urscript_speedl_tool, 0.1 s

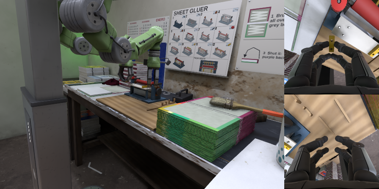R 63 175 923, 0 100 1, 2 1 -100, 18, tips 18 -17 146, 18 17 146, -18 16 146, -18 -16 147. L -103 201 1176, 0 100 0, 94 0 -35, 8, tips 18 12 147, 18 -13 146, -18 -7 144, -18 4 144. Base. Camera 1185, 1 25 97, 100 -5 0

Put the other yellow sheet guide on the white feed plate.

speedl(in_tool([0.092, 0.231, -0.020, -0.01, 0.01, 0.92]), a=5) # right
rq_move(219) # right
set_thumb([0.000, 0.000, 0.000]) # right
set_index([0.000, 0.000, 0.000]) # right
set_middle([0.000, 0.000, 0.000]) # right
set_ring([0.000, 0.000, 0.000]) # right
speedl(in_tool([0.104, 0.062, -0.014, 0.00, 0.00, 1.33]), a=5) # left
rq_move(255) # left
set_thumb([0.000, 0.000, 0.000]) # left
set_index([0.000, 0.000, 0.000]) # left
set_middle([0.000, 0.000, 0.000]) # left
set_ring([0.000, 0.000, 0.000]) # left
set_base([0.000, 0.000, 0.00])
